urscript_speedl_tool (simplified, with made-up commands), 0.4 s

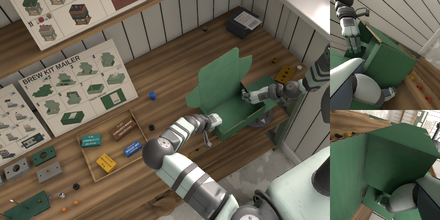R 215 1142 734, -45 56 70, -84 -1 -54, 0, tips 13 35 103, 16 45 105, 4 45 104, -10 44 103. L 59 1163 585, -9 99 12, -83 -1 -56, 6, tips 13 -30 103, 18 -48 104, 4 -49 104, -10 -49 102. Base. Camera 2030, -11 85 51, 99 13 0

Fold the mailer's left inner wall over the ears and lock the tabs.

right: speedl(in_tool([0.008, 0.000, -0.001, 0.00, 0.10, 0.00]), a=5)
right: rq_move(255)
right: set_thumb([0.000, 0.000, 0.000])
right: set_index([0.000, 0.000, 0.000])
right: set_middle([0.000, 0.000, 0.000])
right: set_ring([0.000, -0.003, -0.002])
left: speedl(in_tool([0.000, 0.000, 0.000, 0.00, 0.00, 0.00]), a=5)
left: rq_move(255)
left: set_thumb([0.000, 0.000, 0.000])
left: set_index([0.001, 0.003, -0.001])
left: set_middle([0.000, 0.000, 0.000])
left: set_ring([0.000, 0.000, 0.000])
set_base([0.000, 0.000, 0.000])
